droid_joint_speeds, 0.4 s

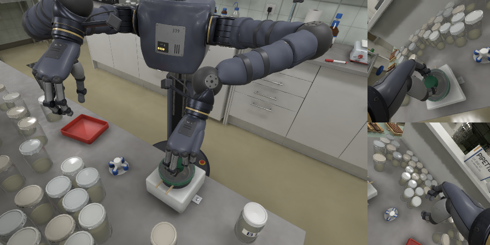R joints 94 25 -71 91 -120 94 -120, 610 -71 252, 0 0 -100, 100 0 0, 37, tips 15 21 124, 23 73 125, 6 73 125, -10 40 66, -22 39 60. L joints 108 47 -115 106 67 -52 59, 588 182 109, 0 -1 -100, -98 19 0, 29, tips 18 -24 124, 24 -69 125, 6 -68 125, -10 -43 56, -22 -42 51. Torso joints 721. Base. Camera 931 271 535, -76 -18 -63, -27 96 5

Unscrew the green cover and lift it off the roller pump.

[0.00, 0.00, 0.00, -0.01, 0.00, 0.00, 0.00, 0.61, 0.000, 0.000, 0.000, 0.000, 0.000, 0.000, 0.000, 0.000, 0.000, 0.000, 0.000, 0.000, 0.000, 0.000, 0.000, -0.07, -0.55, 0.08, -0.22, -0.02, -1.27, 1.91, 0.85, 0.000, 0.000, 0.000, 0.000, 0.000, 0.000, 0.000, 0.000, 0.000, 0.000, 0.000, 0.000, 0.000, 0.000, 0.000, 0.002, 0.000, 0.000, 0.000]
